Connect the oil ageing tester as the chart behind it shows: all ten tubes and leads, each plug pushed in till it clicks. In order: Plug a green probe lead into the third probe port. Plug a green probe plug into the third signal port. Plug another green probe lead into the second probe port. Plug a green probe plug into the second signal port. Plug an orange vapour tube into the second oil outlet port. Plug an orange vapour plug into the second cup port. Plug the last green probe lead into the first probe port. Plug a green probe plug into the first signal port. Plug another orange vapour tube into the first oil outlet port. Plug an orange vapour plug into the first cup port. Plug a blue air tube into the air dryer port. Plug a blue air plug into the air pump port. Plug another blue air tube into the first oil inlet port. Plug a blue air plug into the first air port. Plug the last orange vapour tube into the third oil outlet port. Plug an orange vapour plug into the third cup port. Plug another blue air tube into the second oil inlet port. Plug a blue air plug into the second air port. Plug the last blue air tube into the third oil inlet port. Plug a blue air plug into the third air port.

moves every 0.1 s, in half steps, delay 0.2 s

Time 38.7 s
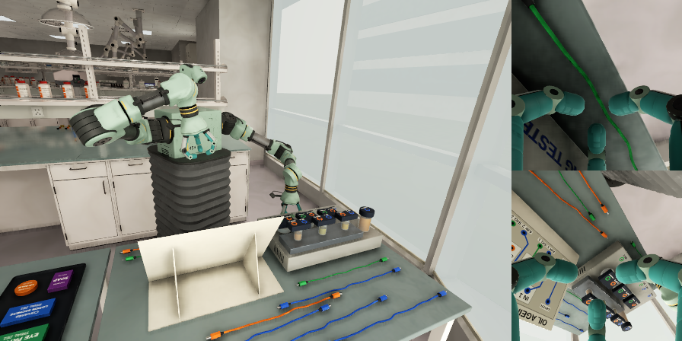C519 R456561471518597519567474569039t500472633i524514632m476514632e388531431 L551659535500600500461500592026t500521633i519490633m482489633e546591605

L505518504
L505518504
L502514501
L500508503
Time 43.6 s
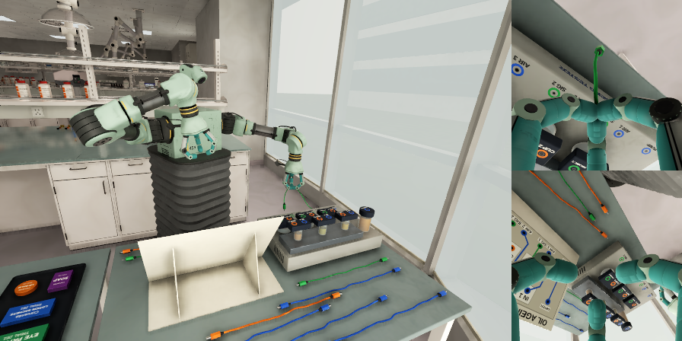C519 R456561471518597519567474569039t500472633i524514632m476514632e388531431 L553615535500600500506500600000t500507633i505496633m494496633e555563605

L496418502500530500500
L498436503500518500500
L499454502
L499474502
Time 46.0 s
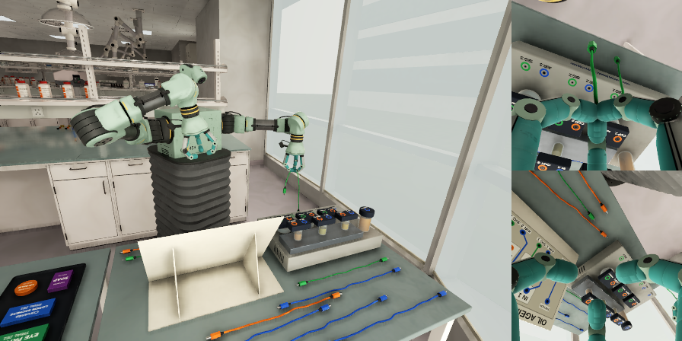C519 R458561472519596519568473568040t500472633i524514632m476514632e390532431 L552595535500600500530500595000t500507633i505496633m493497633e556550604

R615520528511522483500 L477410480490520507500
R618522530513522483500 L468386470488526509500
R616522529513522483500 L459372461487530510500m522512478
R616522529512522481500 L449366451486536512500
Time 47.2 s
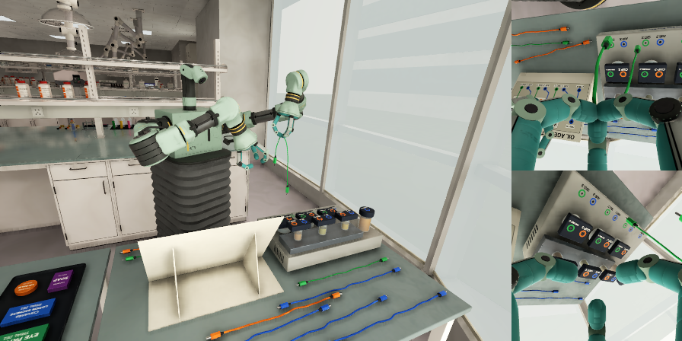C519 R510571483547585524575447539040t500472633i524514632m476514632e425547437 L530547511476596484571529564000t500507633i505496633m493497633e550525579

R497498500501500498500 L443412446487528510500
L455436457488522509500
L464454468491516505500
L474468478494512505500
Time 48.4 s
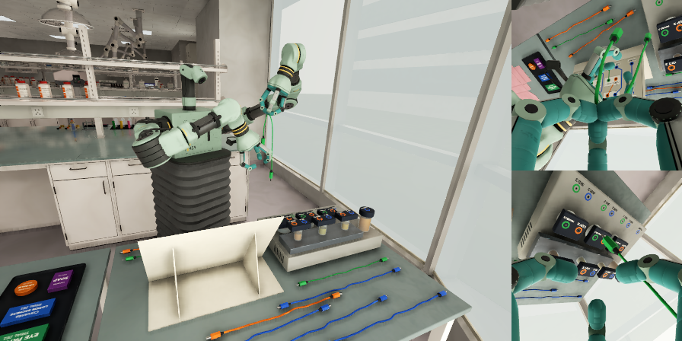C519 R511571484549584525575446538040t500472633i524514632m476514632e426548437 L515525496462591481581542540000t500507633i505496633m493497633e540512565

R504504508t500501500i500499500m500499500
R511514516
R525530530502500501500
R535542540503500500500
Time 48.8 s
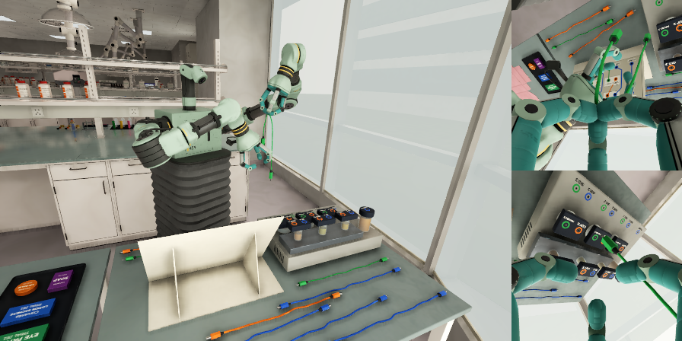C519 R511571484549584525575445538039t500473633i524514632m476514632e426548437 L515525496463591481581542540000t500507633i505496633m493497633e540512565

R541550545
R543550543503500500500
R539548535
R533540526
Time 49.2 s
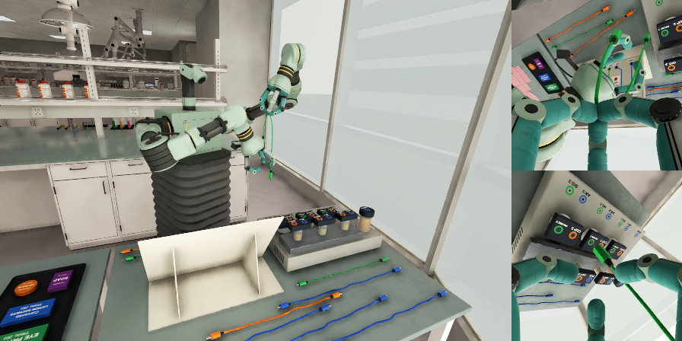C519 R517579490548584526575445537038t500473633i524513632m476513632e433553440 L516525497463591481581542540000t500507633i505496633m493497633e540512565

R522532517
R514520511
hold
R502504504
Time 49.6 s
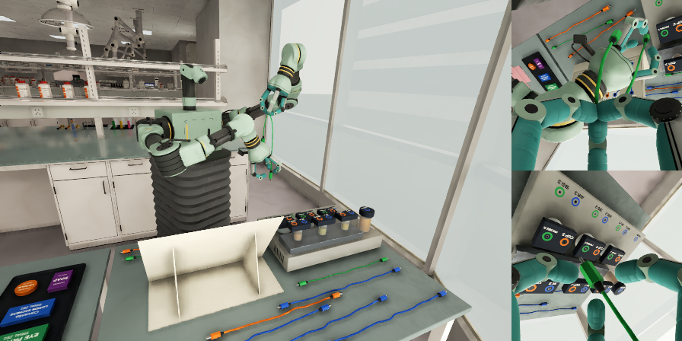C519 R522585494548584526575445537038t500473633i524513632m476513632e437557443 L516525497463591481581542540000t500507633i505496633m493497633e540512565

R499500502
hold
hold
R496498499t500504500i496498500m504499500
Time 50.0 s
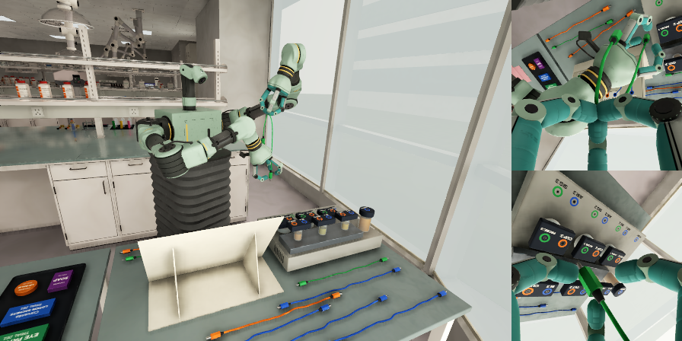C519 R523586494548584526575445537038t500473633i524513632m476513632e438558443 L516525497463591481581542540000t500507633i505496633m493497633e540512565

R494498498t500505500m504498500
R494498498i496498500m504498500
Rt500503500i496498500m504498500
Rt500503500i496498500m504498500
Rt500503500i496498500m504498500
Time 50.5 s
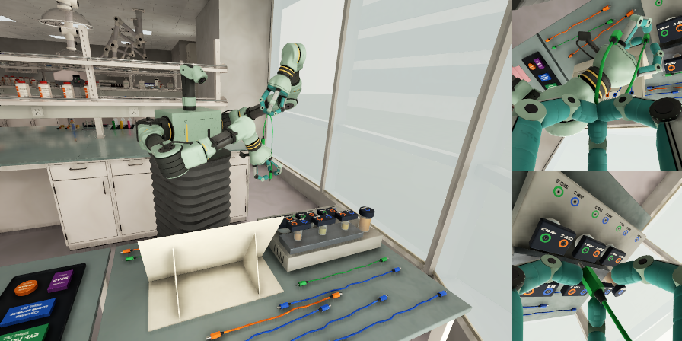C519 R523586494548584526575445537030t500478633i520511632m480512632e437558443 L516525497463591481581542540000t500507633i505496633m493497633e540512565

Rt500503500i496498500m504498500
Rt500504500i496498500m504497500
Rt500504500i496498500m504497500
Rt500504500i496498500m504497500
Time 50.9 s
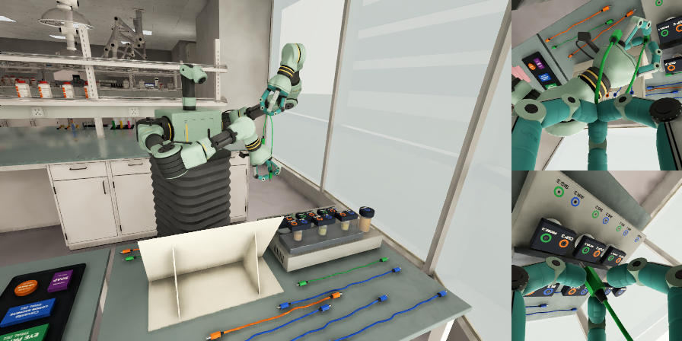C519 R523586494548584526575445537019t500482633i515508632m485509632e437558443 L516525497463591481581542540000t500507633i505496633m493497633e540512565

Rt500504500i496498500m504498500
Rt500504500i500500499m500501500
Rt500502498i496497497m504498497
Rt500508493i487492490m513493490
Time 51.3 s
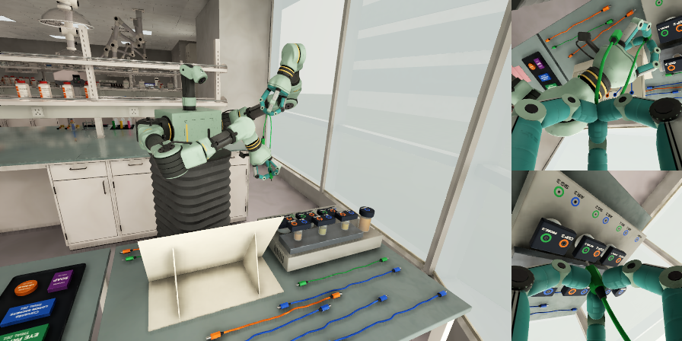C519 R523586494548584526575445537012t500486633i512507633m488507633e437558443 L516525497463591481581542540000t500507633i505496633m493497633e540512565

R498500499499500502500t500513489i480488483m520489483 L500504503
R499508494495500506500t500515488i480489482m520489482 L508514503
R505520486492500514500i481489483m520490483 L521536506500498500500
R511536479486500525500 L535560510
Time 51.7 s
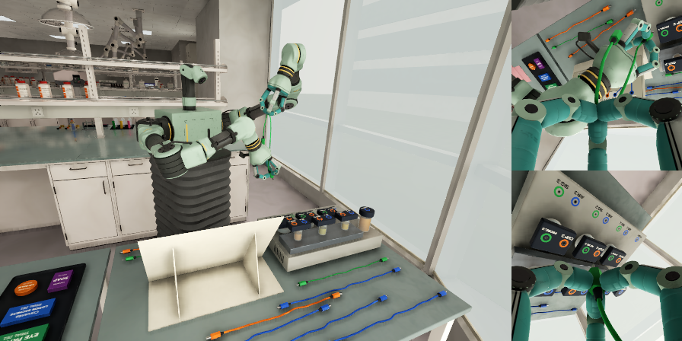C519 R523587493547584526576446537008t500487632i510506631m489505631e437558443 L516526497463591481581542540000t500507633i505496633m493497633e541513565

R518548471483500532500 L550582513500496500500
R518556466478500539500 L559596515500496500500
R518562463477500540500 L563602516
R516568462478500539500 L562604515500496500500
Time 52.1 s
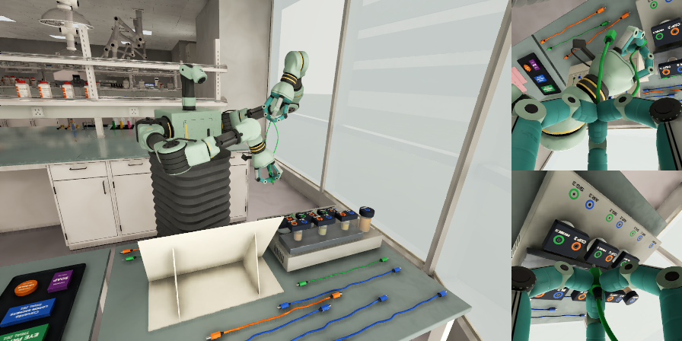C519 R524593489536591520582459540008t500488632i510506631m489505631e443553447 L522535498463591480581542541000t500507633i505496633m493497633e546521569

R515578464481500531500 L562604515500496500500
R516590469487500520500 L560604514501496498500
R520592477491500511500 L560604514501496498500
R527588491 L561604512501494498500e517570518
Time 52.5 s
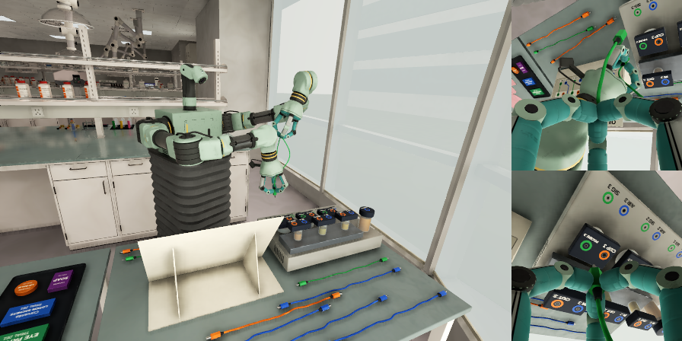C519 R527605483517598509588481544008t500488632i510506631m489505631e452552454 L532552500463591479580543543000t500507633i505496633m493497633e551533575

R530568500 L561606512e514570518
R528546506 L563606513500494500500
R520526507 L562604515
L559600515500496500500
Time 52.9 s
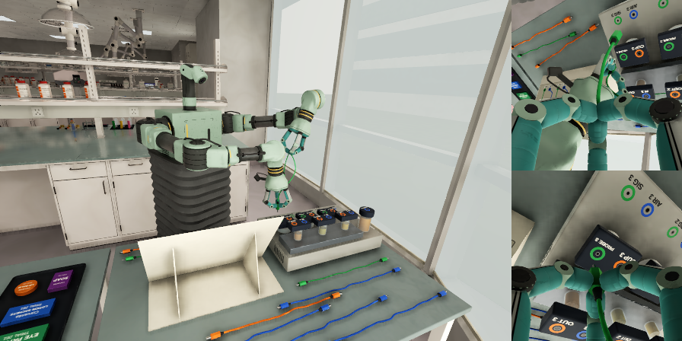C519 R532619481513599507588485545008t500488632i510506631m489505631e456559459 L543570502464591479579542545000t500507633i505496633m493497633e553544579

L550586513
L538566509501496498500
L522540504
L509520502
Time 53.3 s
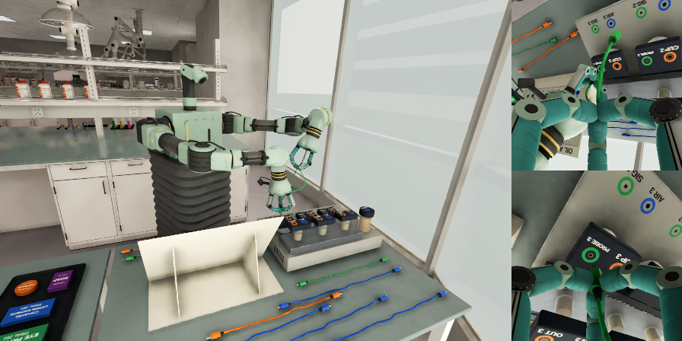C519 R534621482513599506588485544008t500488632i510506631m489505631e457560460 L554587504464591478577542547000t500507633i505496633m493497633e554551582

L502506501
hold
hold
hold
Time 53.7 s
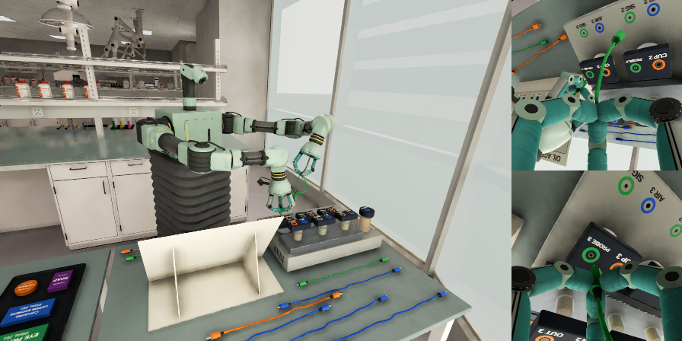C519 R534621482513599506588485544008t500488632i510506631m489505631e457560460 L555590504464591478577542548000t500507633i505496633m493497633e554553583

hold
Ri481490484
L494496498
R494496501
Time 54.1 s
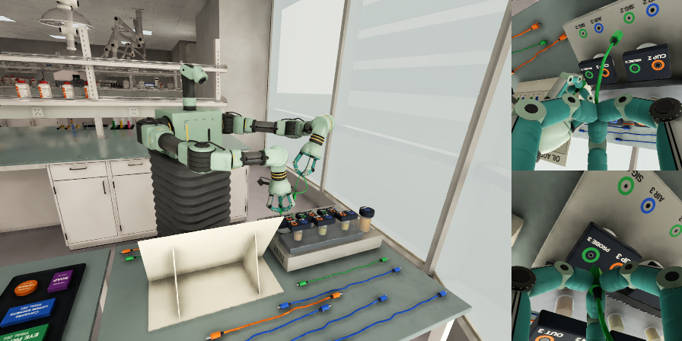C519 R534621482513599506588485544008t500488632i510506631m489505631e457560460 L556590505464591478577542548000t500507633i505496633m493497633e554553583

L493496500
hold
R496496499 L494496501
hold
hold
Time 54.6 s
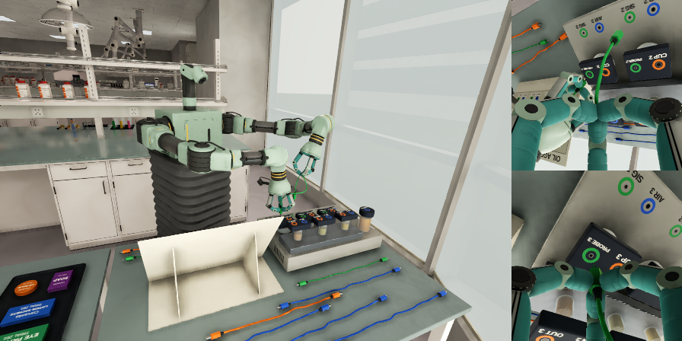C519 R534621482513599506588485544008t500488632i510506631m489505631e457560460 L555590504464591478577542548000t500507633i505496633m493497633e554553583

R497506500499500504500
R498514499498500509500
R497520500
R497518500
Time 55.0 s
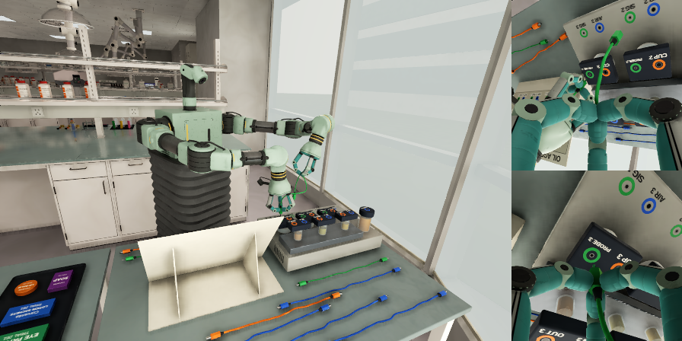C519 R534622482512599506589487545008t500488632i510506631m489505631e458560461 L555590504464591478577542548000t500507633i505496633m493497633e554553582

R496516499t500515487m520491484
R496514499
R496512499
R497512500
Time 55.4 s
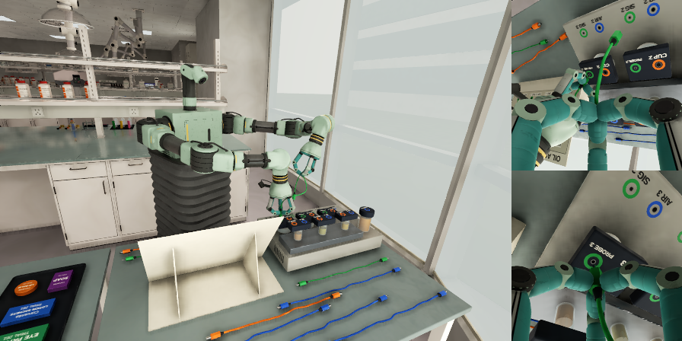C519 R534625482509599506589489545008t500488632i510506631m489505631e459561462 L555590504464591478577542548000t500507633i505496633m493497633e554553582

R497510500
R496510502
hold
hold
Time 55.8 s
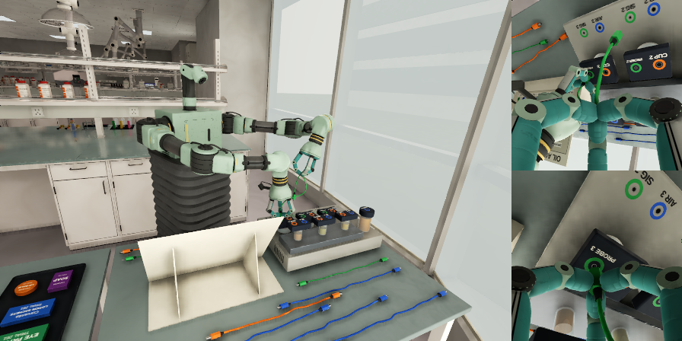C519 R534627482510599506589489545008t500488632i510506631m489505631e459562463 L555590504464591478577542548000t500507633i505496633m493497633e554553582

hold
R497510500
R497518500
R497526500
R496526499
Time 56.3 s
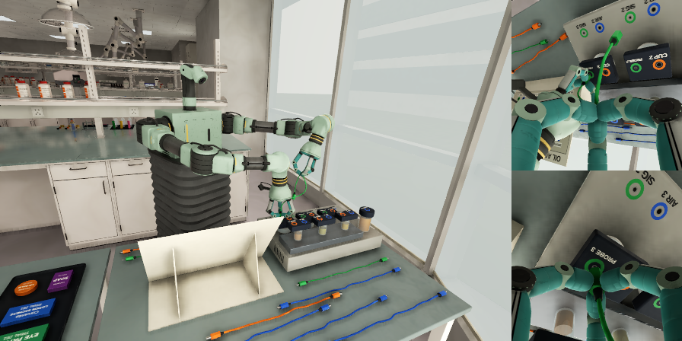C519 R534628482510599506589489545008t500488631i510506631m489505631e459563463 L555590504464591478577542548000t500507633i505496633m493497633e554553582

R496524499
hold
R497508500t500513490i481488483m520489483
R497502500
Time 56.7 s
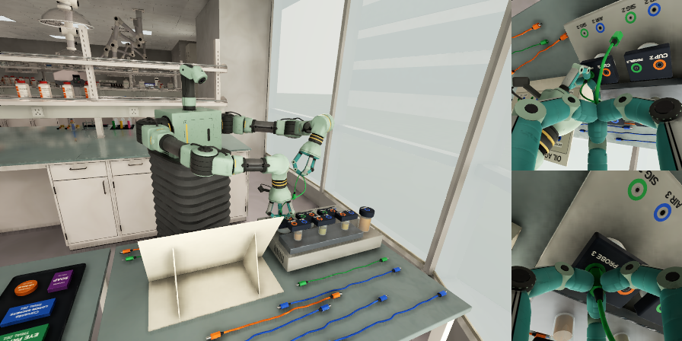C519 R534630482510599506589489545008t500488631i510507631m489506631e459564463 L555590504465591478577542548000t500507633i505496633m493497633e554553582

R497500500
hold
hold
hold
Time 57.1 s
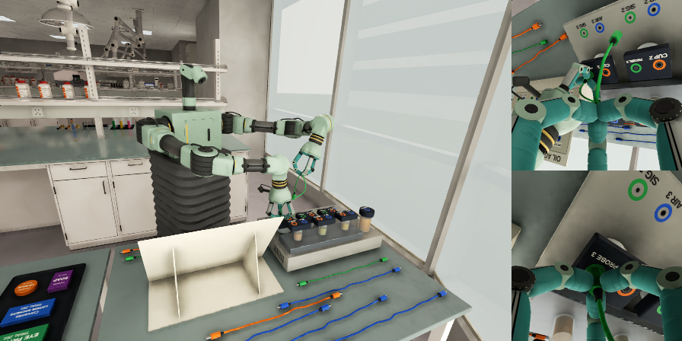C519 R534630482509599506589489545008t500488631i510506631m490505631e459564463 L555590504464591478577542548000t500507633i505496633m493497633e554553582

Rt500507495i489494492m511494492
R496498499t500500499i499500500m501500500
Rt500498500i501501500m499501500
R496496499t500497500i502501500m498502500
R496492499t500496500i503502500m497502500
R494482501t500496500i504502500m495503500
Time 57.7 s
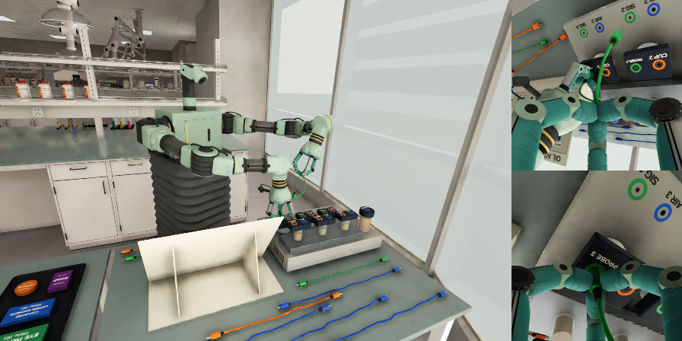C519 R534630482510599506589489545011t500486631i512507631m488506631e459564463 L555590504464591478577542548000t500507633i505496633m493497633e554553582

R490468497t500497501i504503501m496503501
R482454494t500498501i503502501
R464446485
R451438478
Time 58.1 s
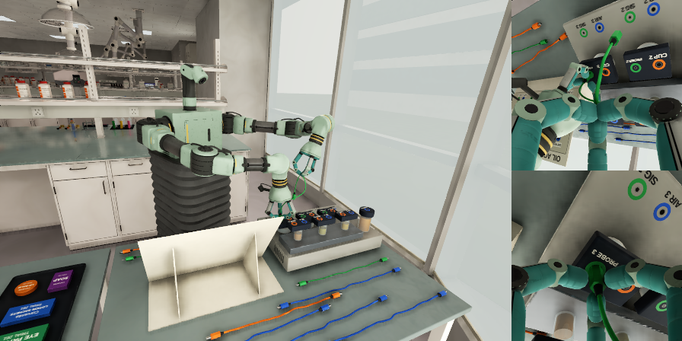C519 R533626481510599506589489545021t500481632i516510632m484509632e458562462 L555590504464591478577542548000t500507633i505496633m493497633e554553582

R447424477
R455406480502500497500
R470384487505500494500 L493496500
R481370495507500488500 L488492499
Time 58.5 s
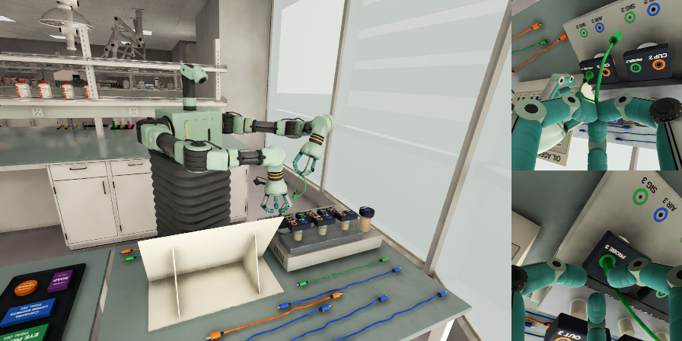C519 R526615478510599506589488545022t500481632i517510632m484509632e452555454 L555590504464591478577542548000t500507633i505496633m493497633e554553582

R485370506509500482500 L480488497
R483384519511500476500 L470482492
R470418540516500469500 L457476487
R456452557518500463500 L447470484499500502500
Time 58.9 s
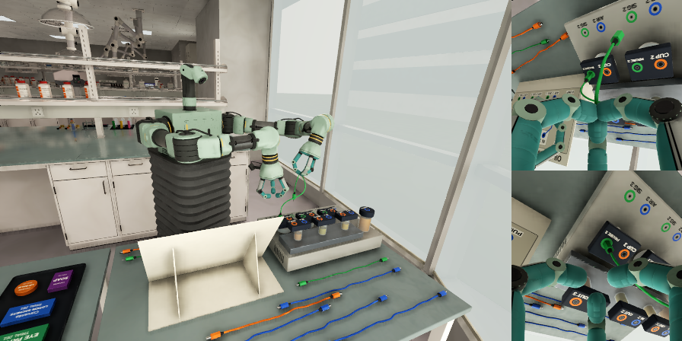C519 R524596478519598510587479544022t500481632i517510632m484509632e446546449 L553589504464591478577542548000t500507633i505496633m493497633e554553582

R447482573520500460500 L438466482
R443496577519500459500 L433464482
R453502567517500465500 L429460481
R464502550514500475500 L429460481
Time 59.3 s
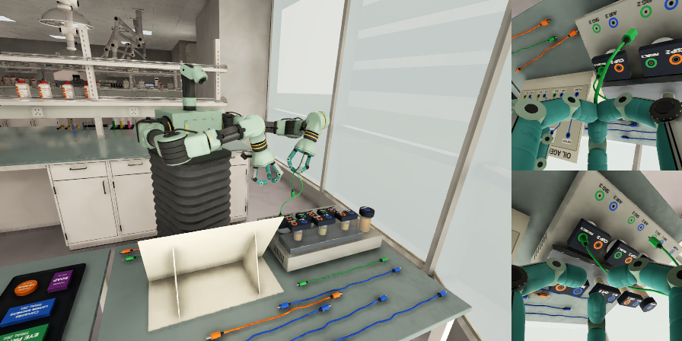C519 R518590489538590519581457540022t500481632i517510632m484509632e436553442 L545584501464591478577542548000t500507633i505496633m493497633e554552580

R480500530509500485500 L432462483500502500500
L437466484
L447470487
L454476487499500502500
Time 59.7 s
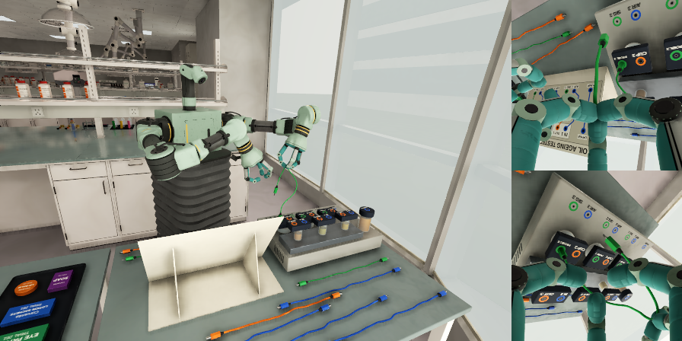C519 R514590495549584524575446537022t500481632i517510632m484509632e432560440 L534578498464591478577542548000t500507633i505496633m493497633e553550577

L468482493
L476486495
hold
hold
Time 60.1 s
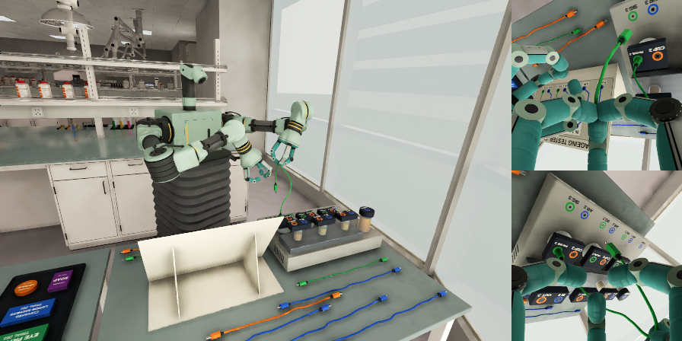C519 R514590495549584524575445537022t500481632i517510632m484509632e431560440 L529575496464590478577543547000t500507633i505496633m493497633e552549574

hold
hold
hold
hold
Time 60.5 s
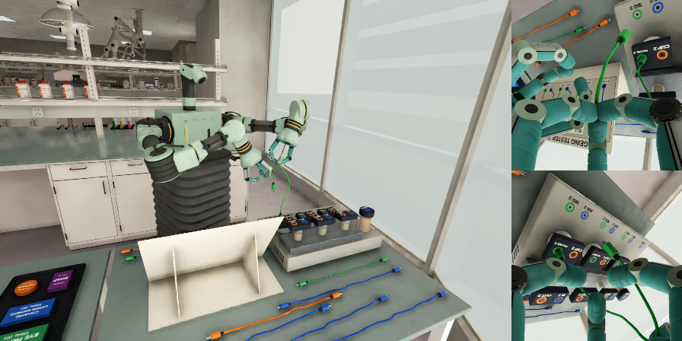C519 R514590495549584525575445537022t500481632i517510632m484509632e431560440 L528575496463590478577543547000t500507633i505496633m493497633e552549574

L498498503
hold
hold
hold
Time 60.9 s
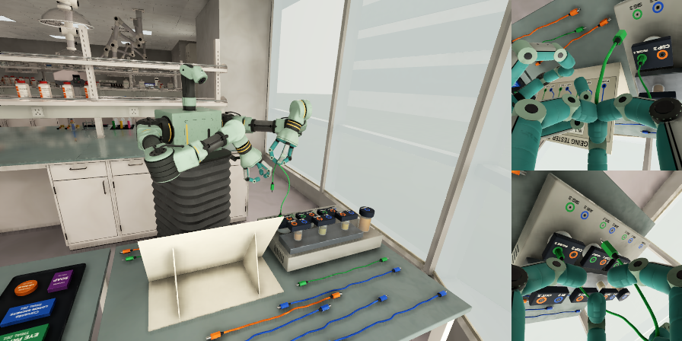C519 R514590495549584524575445537022t500481632i517510632m484509632e431560440 L528575496463590478577543547000t500507633i505496633m493497633e552549574

hold
R502504507t500496501i504502501m496502501
R510512513t500492501i507504501m493504501
R525526524503500500500t500493500e529540522
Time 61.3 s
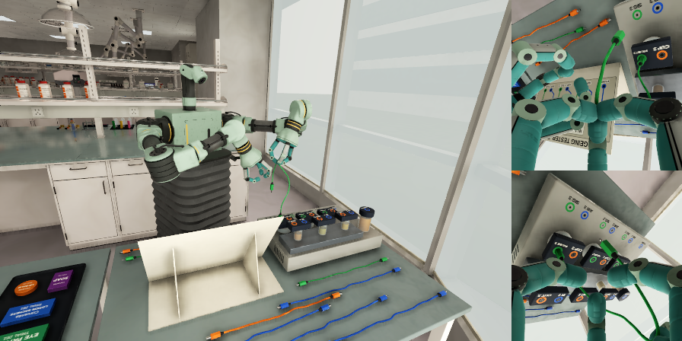C519 R514590495549584524575445537023t500481632i517510632m483509632e431560440 L528575496463590478577543547000t500507633i505496633m493497633e552549574

R536538532e538558532
R542546537504500501500e542564537
R542548535503500500500
R536544528
